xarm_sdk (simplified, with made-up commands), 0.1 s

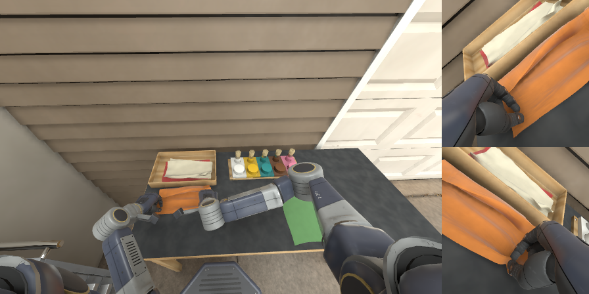R 382 63 14, -2 9 -100, 99 10 -1, 0, tips 16 46 121, 16 61 124, 7 45 63, -10 43 56, -22 42 51. L 378 258 15, 2 -9 -100, -99 10 -3, 0, tips 16 -47 124, 16 -64 125, 6 -43 74, -10 -40 66, -21 -39 60. Base. Camera 112 -3 672, 70 -3 -72, -4 -100 0
right.set_servo_cartesian([382.1, 62.6, 14.2, -179.5, -5.2, 95.7])
right.set_gripper_position(0)
right.move_thumb(16.0, 46.0, 121.1)
right.move_index(16.2, 61.3, 123.6)
right.move_middle(6.8, 44.8, 62.7)
right.move_ring(-10.4, 43.2, 56.0)
right.move_little(-21.9, 41.7, 50.5)
left.set_servo_cartesian([378.1, 258.1, 15.1, -178.1, -4.9, -96.1])
left.set_gripper_position(0)
left.move_thumb(15.6, -46.7, 124.4)
left.move_index(15.5, -64.4, 125.4)
left.move_middle(6.5, -43.2, 74.2)
left.move_ring(-10.3, -39.7, 65.8)
left.move_little(-21.4, -39.3, 59.7)
base.move(0.0, 0.0, 0.0)

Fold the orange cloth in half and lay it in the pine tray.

right.set_servo_cartesian([380.0, 62.9, 11.6, -179.5, -5.1, 95.7])
right.move_thumb(16.7, 53.1, 118.8)
right.move_index(17.4, 52.6, 120.7)
right.move_middle(6.8, 44.6, 63.3)
right.move_ring(-10.6, 43.5, 55.9)
right.move_little(-21.3, 41.3, 51.1)
left.set_servo_cartesian([376.0, 258.5, 13.5, -178.1, -4.9, -96.1])
left.move_thumb(16.6, -61.7, 118.4)
left.move_index(17.5, -46.4, 120.4)
left.move_middle(6.5, -42.9, 71.2)
left.move_ring(-10.3, -39.7, 62.8)
left.move_little(-20.4, -39.3, 56.7)
base.move(0.3, 0.0, 0.0)
